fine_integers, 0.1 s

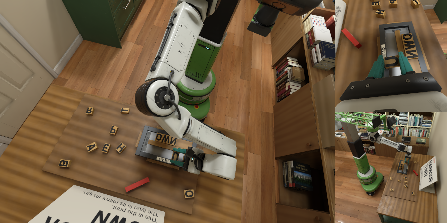R 736 170 83, 11 -73 -68, -96 -26 12, 41. Base. Camera 862 155 794, -38 -16 -91, -49 87 6
73607,16953,8280,19813,-14374,7484,4084,0,0,0

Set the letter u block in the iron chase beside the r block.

72310,18561,7682,19826,-14316,7368,3086,-3,0,0
